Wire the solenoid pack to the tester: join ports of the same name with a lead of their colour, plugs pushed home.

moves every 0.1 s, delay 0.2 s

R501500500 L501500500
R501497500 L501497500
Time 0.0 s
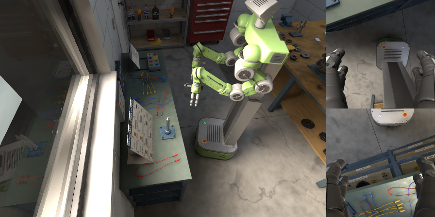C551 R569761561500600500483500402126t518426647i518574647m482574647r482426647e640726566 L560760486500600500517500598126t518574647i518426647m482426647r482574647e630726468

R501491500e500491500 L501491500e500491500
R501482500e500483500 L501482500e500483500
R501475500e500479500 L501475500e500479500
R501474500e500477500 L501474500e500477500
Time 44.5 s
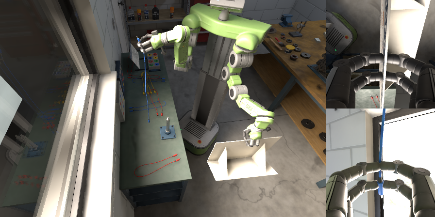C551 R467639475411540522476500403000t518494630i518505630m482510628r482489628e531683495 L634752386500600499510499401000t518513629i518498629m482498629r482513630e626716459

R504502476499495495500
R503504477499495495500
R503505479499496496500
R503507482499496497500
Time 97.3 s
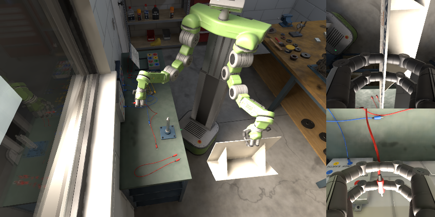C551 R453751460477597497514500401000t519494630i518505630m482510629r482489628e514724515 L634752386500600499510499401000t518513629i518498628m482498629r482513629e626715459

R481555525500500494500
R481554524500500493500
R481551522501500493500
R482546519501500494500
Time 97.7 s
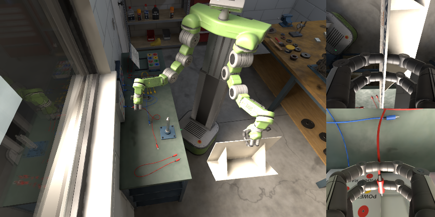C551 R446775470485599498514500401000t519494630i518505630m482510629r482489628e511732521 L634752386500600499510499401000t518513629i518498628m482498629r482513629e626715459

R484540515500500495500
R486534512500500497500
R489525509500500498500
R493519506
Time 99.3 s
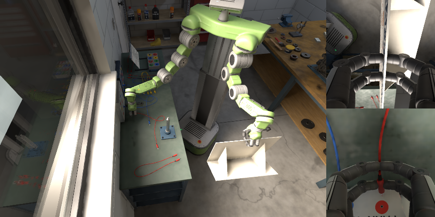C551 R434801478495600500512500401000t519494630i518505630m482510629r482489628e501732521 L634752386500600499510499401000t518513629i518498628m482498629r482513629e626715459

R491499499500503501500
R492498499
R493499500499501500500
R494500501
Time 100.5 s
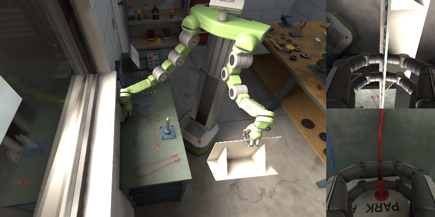C551 R425801476495600499507499400000t519494630i518505630m482510629r482489628e493725518 L634752386500600499510499401000t518513629i518498628m482498629r482513629e626715459

R490496499
R489496499
R487496499 L498498501
hold
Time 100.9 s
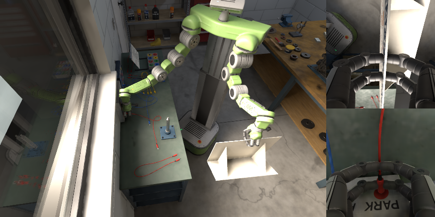C551 R424801476495600499507499400000t519494630i518505630m482510629r482489628e491723517 L634752386500600499510499401000t518513629i518498628m482498629r482513629e626716459

Rt500521482
hold
R492497500
R497497501
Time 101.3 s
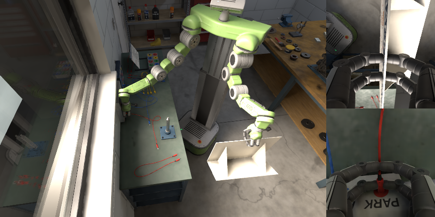C551 R423801476495600499507499400000t519494630i518505630m482510629r482489629e490722516 L634752386500600499510499401000t518513629i518498628m482498629r482513629e626716459

R501497501
R502498501
hold
hold
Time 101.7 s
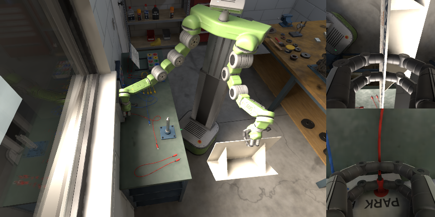C551 R423801476494600499507499400000t519493630i518505630m482510629r482489629e492724517 L633752386500600499510499401000t518513629i518498628m482498629r482513629e626715459

hold
R501498501t499521483i500470472m500471476r500530476
Rt499514488i500478481m500478484r500523484
Rt500499497i500497495m500494496r500507496
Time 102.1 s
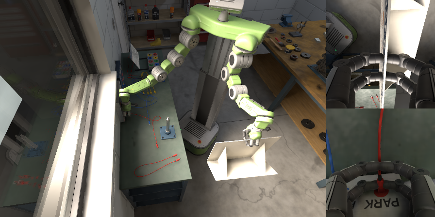C551 R423801476494600499507499400000t519494630i518505630m482510629r482489629e492724517 L633752386500600499510499401000t518513629i518498628m482498629r482513629e626715459

Rt500489500i500512500m500508501r500493501
Rt500488500i500515500m500510501r500491501
Rt500489502i500516501m500510501r500491501
Rt500496501i500507501m500505501r500496501
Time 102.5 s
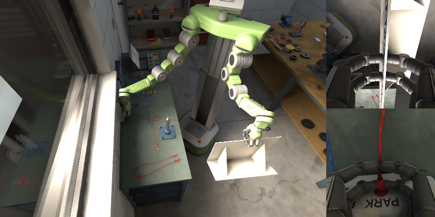C551 R424800476494600499507499400008t519487629i518510629m482514630r482486629e492724518 L633752386500600499510499401000t518513629i518498628m482498629r482513629e626715459

Ri500501500m500501500
Rt500501500m500499500r500501500
Ri500499500
hold
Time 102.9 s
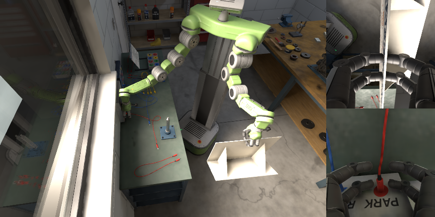C551 R424800476494600499507499400024t519480631i518520630m482520631r482480631e492724517 L633752386500600499510499401000t518513629i518498628m482498629r482513629e626715459

R502496501
R503493502
R504486503500499500500
R506480506500498500500
R509476514500492500500
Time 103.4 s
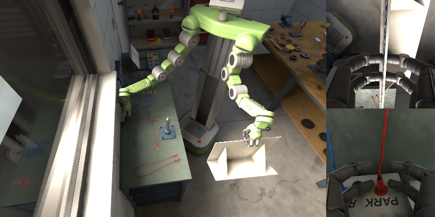C551 R424799476494600499507499400023t519481631i518520630m482520631r482481630e493725518 L633752386500600499510499401000t518513629i518498628m482498629r482513629e626715459

R512477524501486499500
R516482537501477499500
R518488548501471499500
R520495556501465498500
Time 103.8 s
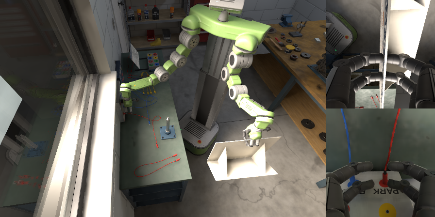C551 R428789483494600498521499402023t519481631i518520630m482520631r482481630e499731525 L633752386500600499510499401000t518513629i518498628m482498629r482513629e626715459

R521498559501462498500
R522500561502461498500
R523500561502461499500
R522500561502461499500
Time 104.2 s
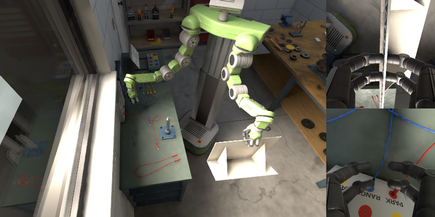C551 R436787505497600496565499424023t519481631i518520630m482520631r482481630e510737538 L633752386500600499510499401000t518513629i518498628m482498629r482513629e626715459

R523501561503461499500
R522503560503462499500
R521504556502465499500
R517506547502470499500
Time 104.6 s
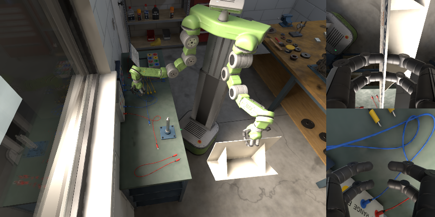C551 R446787529499600498595500469023t519481631i518520630m482520631r482481630e522739547 L633752386500600499510499401000t518513629i518498628m482498629r482513629e626715459

R513508537502477500500
R508509524502485500500e510497505 Le500501500
R504508513501492500500
R502505506
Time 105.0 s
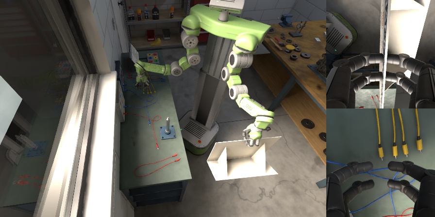C551 R452790547500600499600500508023t519481631i518520630m482520631r482481630e529738551 L633752386500600499510499401000t518513629i518498628m482498629r482513629e626716459

R502503503500499500500
hold
hold
R499505503
